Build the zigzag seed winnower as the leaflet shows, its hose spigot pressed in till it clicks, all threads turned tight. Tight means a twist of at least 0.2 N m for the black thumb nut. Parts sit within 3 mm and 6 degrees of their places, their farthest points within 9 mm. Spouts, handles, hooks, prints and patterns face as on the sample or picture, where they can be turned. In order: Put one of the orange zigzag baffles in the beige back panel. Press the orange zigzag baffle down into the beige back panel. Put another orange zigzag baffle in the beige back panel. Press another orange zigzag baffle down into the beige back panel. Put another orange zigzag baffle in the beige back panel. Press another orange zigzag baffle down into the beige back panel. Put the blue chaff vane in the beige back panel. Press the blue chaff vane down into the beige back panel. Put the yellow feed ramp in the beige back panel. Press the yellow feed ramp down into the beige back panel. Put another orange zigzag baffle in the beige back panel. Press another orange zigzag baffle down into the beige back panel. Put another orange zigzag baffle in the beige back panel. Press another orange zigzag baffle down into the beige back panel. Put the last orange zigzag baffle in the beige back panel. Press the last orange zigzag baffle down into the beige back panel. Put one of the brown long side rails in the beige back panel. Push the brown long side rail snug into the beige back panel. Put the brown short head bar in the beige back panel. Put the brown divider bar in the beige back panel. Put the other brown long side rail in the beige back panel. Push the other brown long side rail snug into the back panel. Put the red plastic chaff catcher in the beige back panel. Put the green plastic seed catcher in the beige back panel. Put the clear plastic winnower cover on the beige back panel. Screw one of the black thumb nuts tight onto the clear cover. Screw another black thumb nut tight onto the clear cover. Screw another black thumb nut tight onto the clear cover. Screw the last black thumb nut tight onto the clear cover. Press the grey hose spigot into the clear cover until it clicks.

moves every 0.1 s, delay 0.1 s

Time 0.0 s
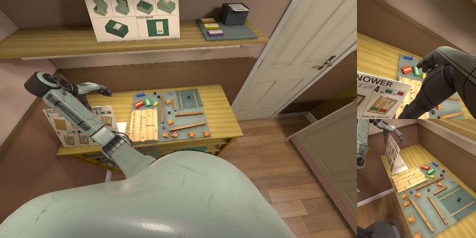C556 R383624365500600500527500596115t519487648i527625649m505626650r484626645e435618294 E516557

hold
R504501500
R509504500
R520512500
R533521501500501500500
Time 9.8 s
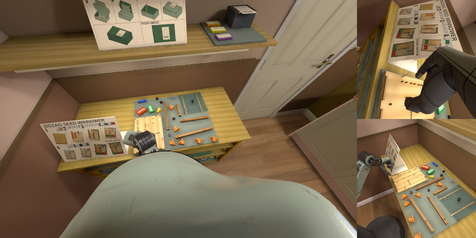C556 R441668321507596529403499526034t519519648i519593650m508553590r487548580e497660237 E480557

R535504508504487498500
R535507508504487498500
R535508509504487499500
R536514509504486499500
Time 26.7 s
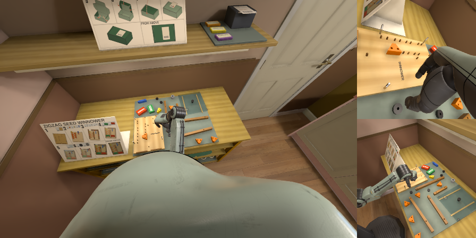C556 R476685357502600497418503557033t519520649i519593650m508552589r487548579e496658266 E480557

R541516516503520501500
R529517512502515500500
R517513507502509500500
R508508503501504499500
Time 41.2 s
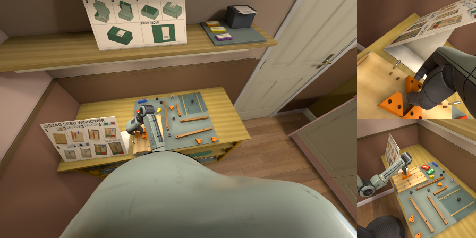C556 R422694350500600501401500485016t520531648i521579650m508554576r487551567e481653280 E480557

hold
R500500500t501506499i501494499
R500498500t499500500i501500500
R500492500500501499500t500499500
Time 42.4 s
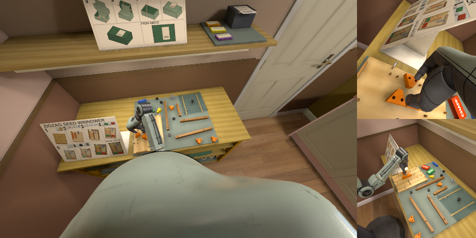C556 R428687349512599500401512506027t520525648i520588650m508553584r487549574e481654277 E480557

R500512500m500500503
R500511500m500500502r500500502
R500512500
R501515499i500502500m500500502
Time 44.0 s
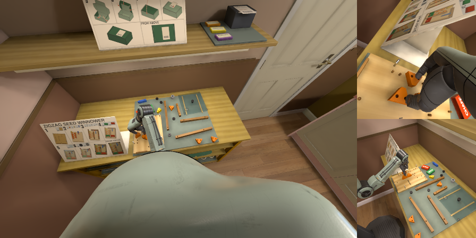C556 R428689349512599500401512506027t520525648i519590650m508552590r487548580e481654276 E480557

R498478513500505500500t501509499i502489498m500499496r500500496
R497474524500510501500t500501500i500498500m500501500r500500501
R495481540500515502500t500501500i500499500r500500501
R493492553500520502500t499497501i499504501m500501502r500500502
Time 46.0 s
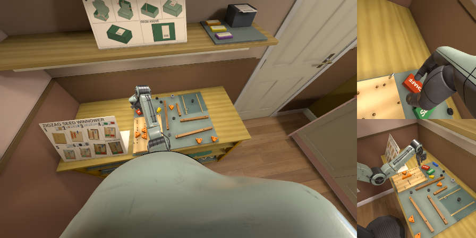C556 R422676393505600496420506560022t519528649i520585650m508553589r487548579e473640303 E480557

Re498512504
R500499500e498513504
Re498514505
Re498515505
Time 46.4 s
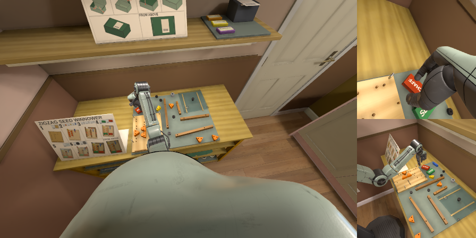C556 R422669393505600496420506560022t519528649i520585650m508553589r487548579e473639305 E480557

Re498515506
Re497515506
Re497515507
Re497515507
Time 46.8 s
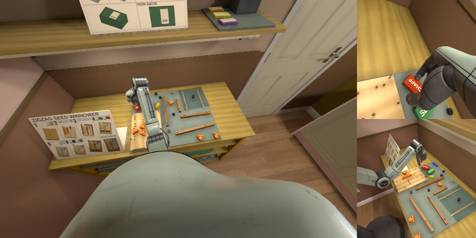C556 R422660393505600497420506560022t519528649i520585650m508553589r487548579e472637307 E480557

Re497514507
Re497513507
Re498512506
R500500500e498510505
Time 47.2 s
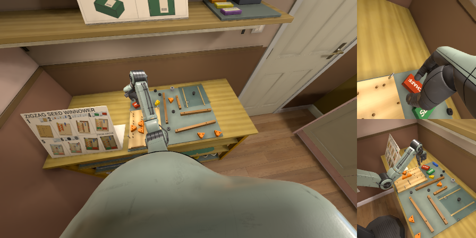C556 R422651393505600496420506560022t519528649i520585650m508553589r487548579e471634310 E480557

R500500500e498508504
Re498507503
R500501500
Re499503501
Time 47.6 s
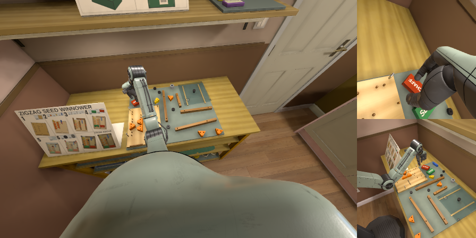C556 R422646393505600496420506560022t519528649i520585650m508553589r487548579e470631312 E480557

hold
hold
hold
hold
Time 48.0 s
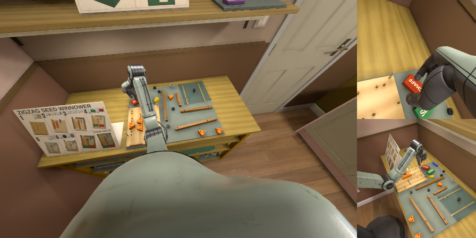C556 R422645393505600496420506560022t519528649i520585650m508553589r487548579e470631312 E480557

R499500507500503500500
R498500517501507500500
R496500532501513501500
R493502545501517502500
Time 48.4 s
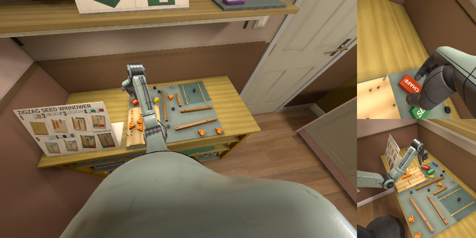C556 R421646401504600496427506569022t519528649i520585650m508553589r487548579e469628315 E480557

R493503551502519502500
R493506551503520501500
R493510545503518501500
R494515536503514501500
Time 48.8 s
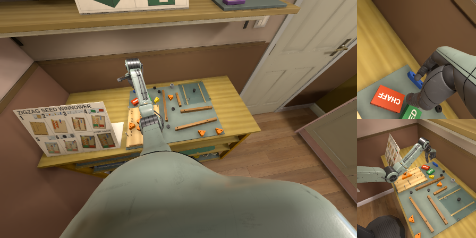C556 R418648422501600496449504586022t519528649i520585650m508553589r487548579e465616324 E480557

R496519531503512501500
R496520528503511501500
R497518524503510500500
R498514518503507500500
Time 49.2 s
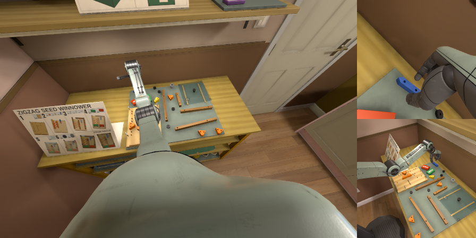C556 R416657435501600498464502593022t519528649i520585650m508553589r487548579e462606329 E480557

R498508509502504500500
hold
hold
R500501500t500502500
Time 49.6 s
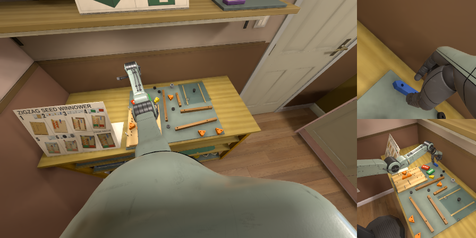C556 R416658437500600500467500595022t519528649i520585650m508553589r487548579e461604330 E480557

R500508500t500506500i500496500
R500514500t500507500i500495500
R500516500t500506500
R500514501t500505500i501495500
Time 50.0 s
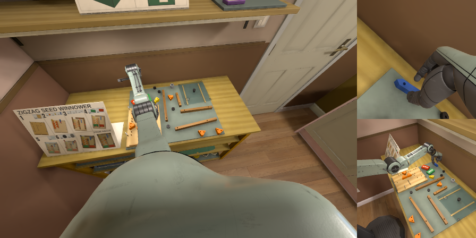C556 R416663437501600500467500595013t520534649i520580650m508553589r487548579e461604330 E480557

R500510500t500505500i501495500
R500506500t500505500i501495500
Rt500505500i500495500
Rt500505500i500495500
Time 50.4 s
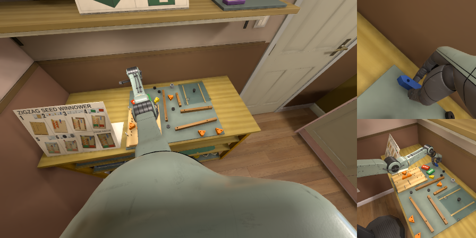C556 R416667437501600500467500595005t520540649i521575650m508553589r487548579e461603330 E480557

Rt500501500i500499500
Rt500505498i501495498
Rt501510496i502491497m500500496r500500497
Rt501514495i502488496r500500496
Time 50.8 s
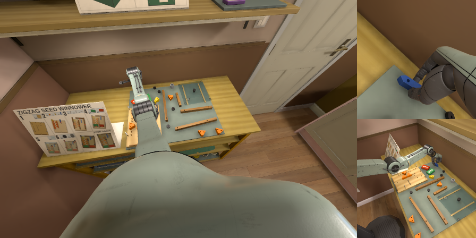C556 R416667437501600500467500595003t520541649i521574650m508553588r487548579e461603330 E480557

Rt501513496m500500496
R500496500m500500496r500500497e501497500
R500489500m500500496r500500497e501490500
R500481500m500500496r500500497e501483500
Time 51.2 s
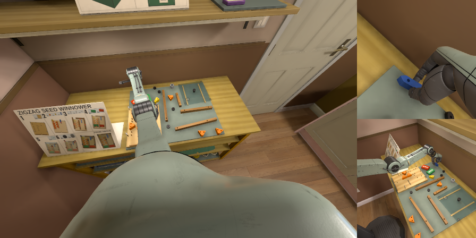C556 R416666437500600500467500595002t519542648i521573650m508553582r487548574e461603330 E480557

R500475499m500500496r500501497e501481500
R500475499m500500496r500501497e501481500
R500479500e501480500
R500481500m500501497r500501497e501480500
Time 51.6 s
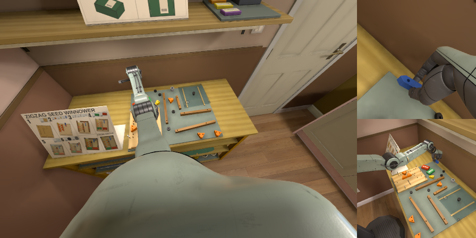C556 R416665437500600500467500595002t519542648i521573650m509553578r487549570e461604330 E480557

R500481500e501480500
R500481500e501480500
R500480500t502512497r500502499e501481500
R500481500e501482500
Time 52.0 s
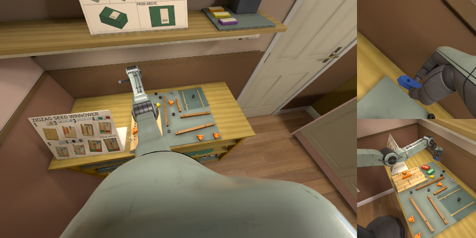C556 R416664437500600500467500595003t519542648i521573650m509554576r487551568e461603330 E480557

R500483500e501482500
R500486500e501481500
R500491500e501483500
hold
